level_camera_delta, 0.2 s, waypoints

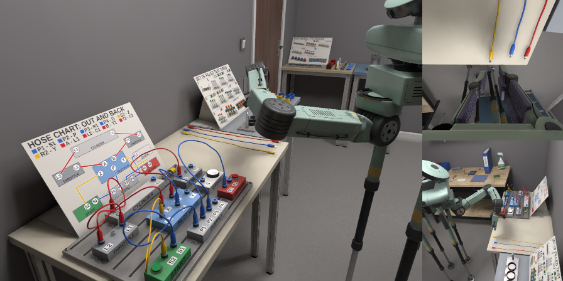R 233 459 1156, 28 96 4, 37 -15 92, 24. Base. Camera 579, -1 40 92, 100 3 0

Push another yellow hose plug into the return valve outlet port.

R502536508494516484500
